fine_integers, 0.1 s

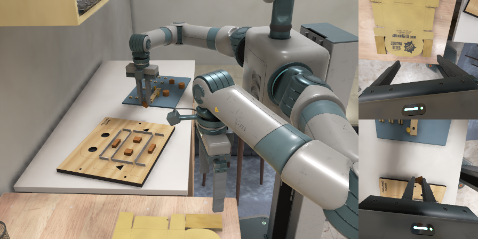R 472 -347 95, 0 0 -100, -90 44 0, 23. L 355 364 207, 0 0 -100, 0 -100 0, 128. Base. Camera 516 980 761, -12 -86 -50, -99 16 -3
47247,-34718,9543,16669,-26591,27,2301,35498,36443,20716,31394,29,-4,12800,0,0,0

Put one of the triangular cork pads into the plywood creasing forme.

47938,-28678,9256,16780,-26515,25,0,35490,36441,20705,31391,26,-4,12800,-11,2,2
